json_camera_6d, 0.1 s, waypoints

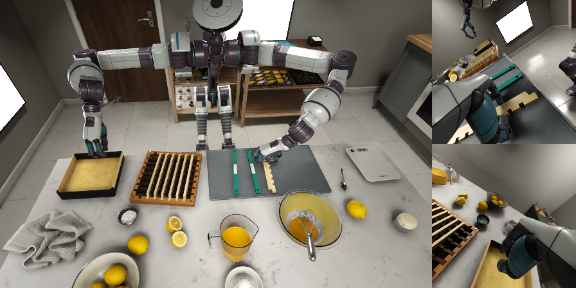R -479 27 1027, -1 72 69, -3 69 -72, 15, tips 21 40 153, 30 75 154, 6 76 155. L 248 95 1212, -2 72 69, 100 -4 7, 12, tips 25 -35 133, 26 -81 135, 8 -54 87. Base. Camera 913, 0 -72 -70
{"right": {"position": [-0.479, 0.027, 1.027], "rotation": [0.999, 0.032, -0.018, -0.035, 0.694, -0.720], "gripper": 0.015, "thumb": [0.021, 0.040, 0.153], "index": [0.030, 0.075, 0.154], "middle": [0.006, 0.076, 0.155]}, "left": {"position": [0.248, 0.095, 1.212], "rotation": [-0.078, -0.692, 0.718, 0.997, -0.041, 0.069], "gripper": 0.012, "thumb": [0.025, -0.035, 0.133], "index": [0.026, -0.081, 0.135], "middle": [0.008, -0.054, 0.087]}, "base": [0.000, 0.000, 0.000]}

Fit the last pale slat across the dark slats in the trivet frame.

{"right": {"position": [-0.479, 0.027, 1.027], "rotation": [0.999, 0.032, -0.018, -0.035, 0.694, -0.720], "gripper": 0.014, "thumb": [0.021, 0.040, 0.153], "index": [0.030, 0.075, 0.155], "middle": [0.006, 0.075, 0.154]}, "left": {"position": [0.248, 0.087, 1.204], "rotation": [-0.087, -0.694, 0.715, 0.996, -0.048, 0.074], "gripper": 0.000, "thumb": [0.026, -0.047, 0.128], "index": [0.029, -0.068, 0.129], "middle": [0.008, -0.054, 0.080]}, "base": [0.000, 0.000, 0.001]}
